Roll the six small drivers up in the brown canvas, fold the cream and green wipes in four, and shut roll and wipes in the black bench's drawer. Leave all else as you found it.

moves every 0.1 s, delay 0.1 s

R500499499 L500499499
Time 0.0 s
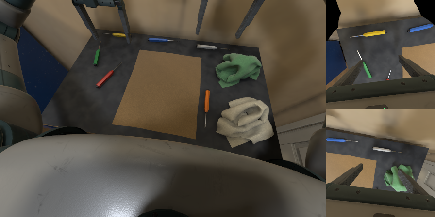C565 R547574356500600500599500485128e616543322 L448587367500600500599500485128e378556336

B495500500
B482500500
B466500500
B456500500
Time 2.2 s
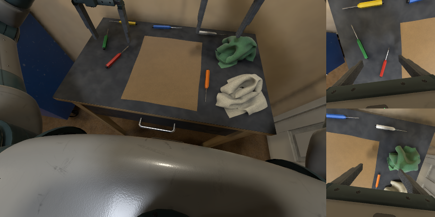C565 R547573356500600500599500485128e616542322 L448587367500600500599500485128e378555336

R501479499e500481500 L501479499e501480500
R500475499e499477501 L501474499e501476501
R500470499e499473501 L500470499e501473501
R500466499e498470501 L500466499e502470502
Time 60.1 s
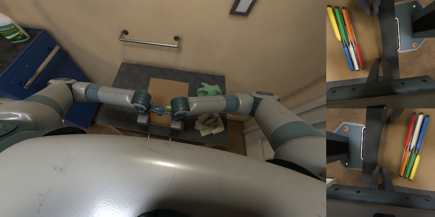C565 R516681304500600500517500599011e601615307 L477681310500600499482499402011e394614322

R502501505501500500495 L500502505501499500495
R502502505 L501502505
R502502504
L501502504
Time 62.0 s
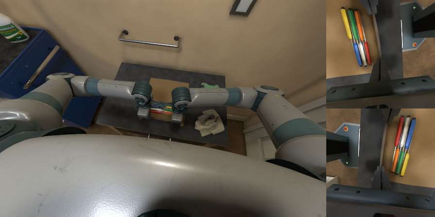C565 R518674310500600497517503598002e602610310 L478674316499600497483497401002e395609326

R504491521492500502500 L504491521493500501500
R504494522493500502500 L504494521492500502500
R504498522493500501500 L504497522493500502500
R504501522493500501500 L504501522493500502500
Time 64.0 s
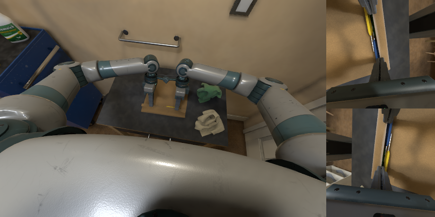C565 R520674328493592462516539591002e600605314 L481675334493592462484462409002e405604334

R501497504486500502500 L501497503485500503500
R500498503486500502500 L501498503486500503500
R501499503486500502500 L501498503486500503500e522496510
R501499503486500503500 L501499503486500503500e523492512
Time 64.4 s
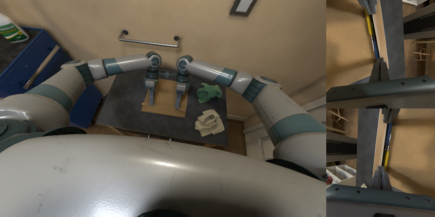C565 R521674330490583445514556582002e594605317 L481674336491583445486444418002e412604337

R501500503486500503500 L501499503486500503500
R501500503486500503500 L501500503486500502500e527493511
R500500502486499502500e473497510 L501500503486500502500e528493510
R500500502488499502500 L500500502488500502500e526492510
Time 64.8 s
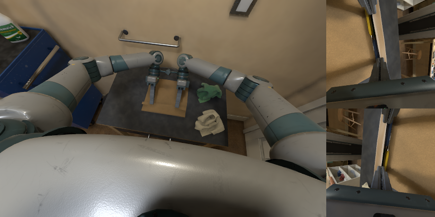C565 R521674331488574433513568572002e589606318 L482674337489573433487432428002e418602340

R500500502491500501500e480493510 L500499502491500502500
hold
hold
hold
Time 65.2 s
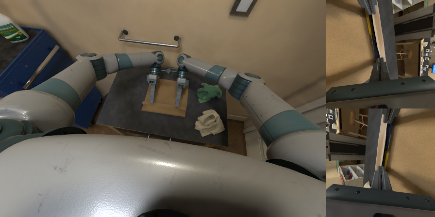C565 R521674332487564425511576563002e582605320 L482674338487564425489423437002e425601342

hold
hold
hold
hold
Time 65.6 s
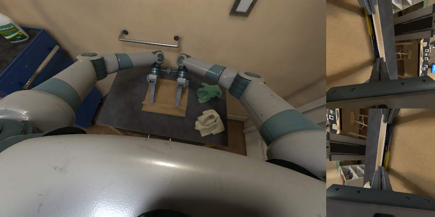C565 R521674332487565425511576564002e582604321 L481674338487564425489424437002e425601342

R500497497500500500514 L500497497501500500510
R500494495501500500522 L500495495501500500522
R500493494 L500493494502500500500
R500492494502500500512 L499493494502500500512
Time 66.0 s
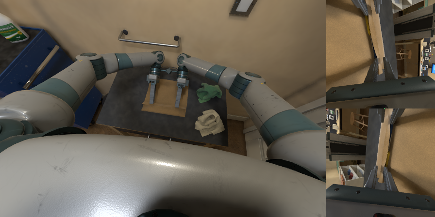C565 R521673331487565425511576564024e584604320 L481673337487565425489424436024e423600342

R499492493 L499493494502500500500
R499492494502500500500 L499493494
R499495495 L500494495501500500500
R500497497501500500503 L500496497
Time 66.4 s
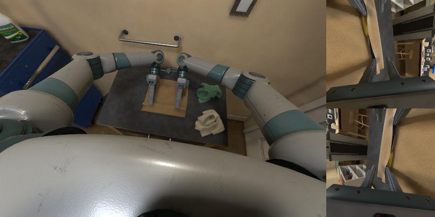C565 R520671329487567426511575566036e587604320 L481671335487567427489425434036e421599342

R501499499502500500500 L500498500503500499500
R501499502504500499504 L500499502505500499507
R501499504508500499500 L501500504508500498500e494492503
R501499505510500498506 L502500505510500498506
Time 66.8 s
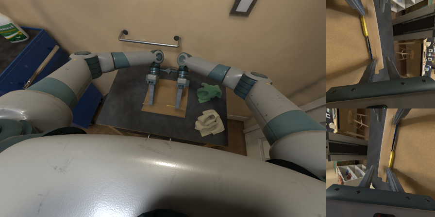C565 R520671330487569429512572568043e588603320 L481671336488570429488428431043e419598342

R501499506512500498500 L501500505512500498500
R501500506514500498507 L501499506513500497508
R501499506515500499500 L501499505515500496500
R501499504516501499511 L501498504516499496510
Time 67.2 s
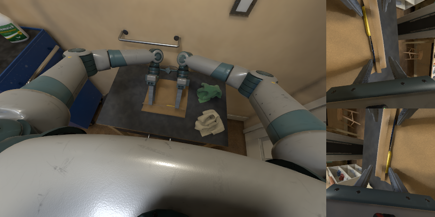C565 R521671332489579439513562578056e593601319 L482671338490579440486439422056e414595343

R501498502518501499500 L500498503517499495500
R500498500519502500510e523491495 L500498501518498494510
R499498499520502500500 L501498499519498493500
R498497498521502501509 L501498497519498492509
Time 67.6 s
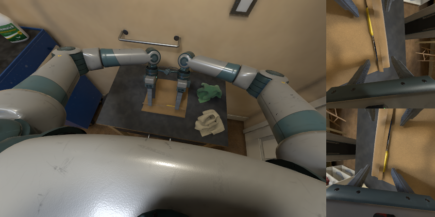C565 R521671333489590457515544589077e601598318 L481671339495590457484457411076e405592341

R497498496521501501500 L503498494519499492500
R495499493521501501508 L504499491519499492509
R492501490521501502500 L506500488519499491500
R490501488520501502504 L507501486518499491504
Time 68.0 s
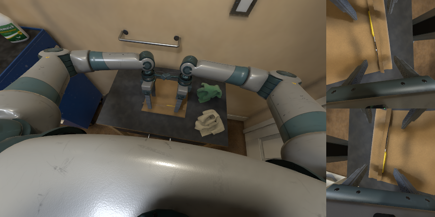C565 R520671332488598481516520597094e607598315 L482671338504598479483480404094e396592337

R490501489517501502500 L507501486515499492500
R492500490513500502500 L506501488512500494500
L503500493
hold
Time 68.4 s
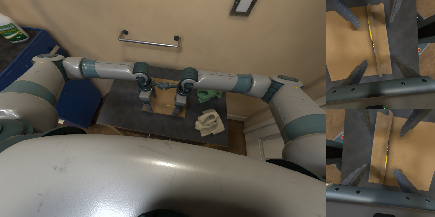C565 R517671329486599499517503599098e609600313 L484671334512599495483497402098e392595334

hold
R500500499
hold
hold
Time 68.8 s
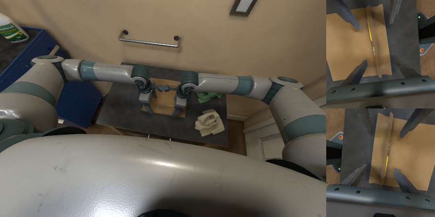C565 R517671329486599502516501599098e609601312 L485671333513599497482500402098e391595333

hold
R507502508499501493484 L497502510502499507483
R514505516499501487482 L495505520503499513482
R514511519499501487500 L496511522503499513500e527497516
R510516515499500491500 L498515517
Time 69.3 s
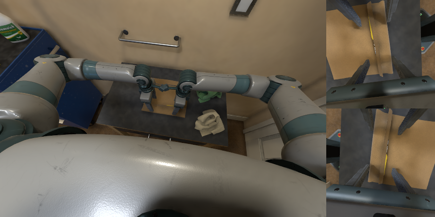C565 R519672332494600501517500598080e605599316 L484673337505600499483500401080e397595337

R506513509 L499513510501500504500
R502506506 L500506506
R501501506 L501501506
R501500508 L502499508
